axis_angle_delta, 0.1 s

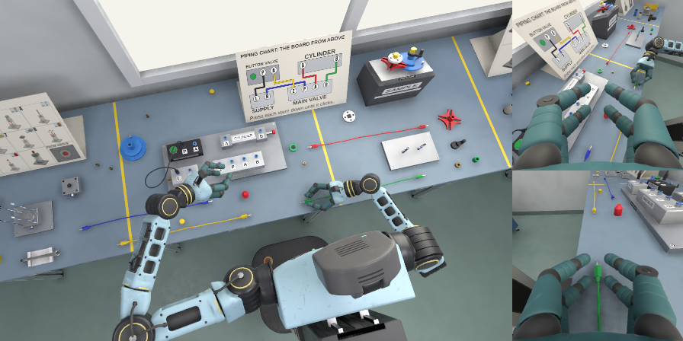R 310 -60 27, 2 89 -45, 100 -3 -1, 18, tips 19 -17 131, 19 17 131, -19 17 131, -19 -17 131. L 400 235 289, 38 -74 -56, -89 -45 0, 18, tips 19 17 131, 19 -17 131, -19 -17 131, -19 17 131. Base. Camera 111 201 1302, 27 -6 -96, -22 -98 0

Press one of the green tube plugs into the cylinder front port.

right position: 0.0 0.0 -0.2; rotation: -0.87 0.49 -0.03 0.3; gripper: 1.1; thumb: 0.0 0.5 0.0; index: 0.0 -0.5 0.0; middle: 0.0 -0.4 0.1; ring: 0.0 0.5 0.0
left position: 0.0 0.0 0.0; gripper: 1.8; thumb: 0.0 0.0 0.0; index: 0.0 0.0 0.0; middle: 0.0 0.0 0.0; ring: 0.0 0.0 0.0
base: 0.0 0.0 0.0
